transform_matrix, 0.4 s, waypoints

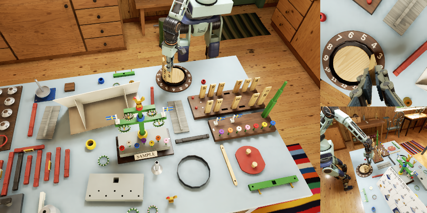R 469 -337 150, 0 0 -100, 78 -63 0, 9. Base. Camera 1403 -585 1108, -57 12 -81, 20 98 0
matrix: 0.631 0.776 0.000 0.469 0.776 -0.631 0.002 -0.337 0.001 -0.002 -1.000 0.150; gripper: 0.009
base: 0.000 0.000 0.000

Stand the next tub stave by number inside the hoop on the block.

matrix: 0.633 0.774 0.000 0.462 0.774 -0.633 0.002 -0.336 0.001 -0.001 -1.000 0.139; gripper: 0.000
